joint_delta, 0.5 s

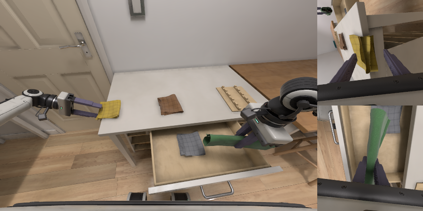R joints 90 79 -93 132 -92 88 -34, 324 -317 843, 0 0 -100, 100 -6 0, 19. L joints 59 57 -73 49 144 -83 -17, 517 338 802, 11 -86 -50, -6 50 -86, 80. Torso joints 293. Base. Head 0 48. Camera 149 0 1260, 67 0 -74, 0 -100 0

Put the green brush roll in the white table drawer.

R477533489545471480412490 B500500500
